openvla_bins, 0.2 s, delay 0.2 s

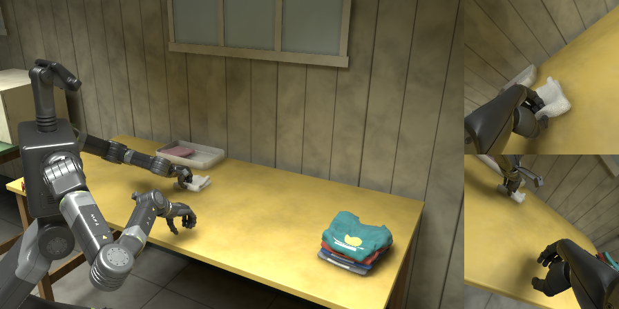R -186 263 1577, 12 85 51, 61 -47 64, 30, tips 15 24 125, 21 69 126, 4 69 125, -12 70 121, -27 72 109. L -201 138 1936, 15 78 61, -41 61 -68, 12, tips 16 -39 121, 21 -64 124, 4 -67 124, -13 -66 122, -28 -68 109. Base. Camera 905, -2 -92 -39

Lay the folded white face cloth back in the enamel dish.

128 128 128 128 128 128 79 128 128 128 128 128 128 128 128 128 128 128 128 128 128 128 128 128 129 131 129 126 0 128 128 128 128 128 128 128 128 128 128 129 128 128 130 128 128 128 128
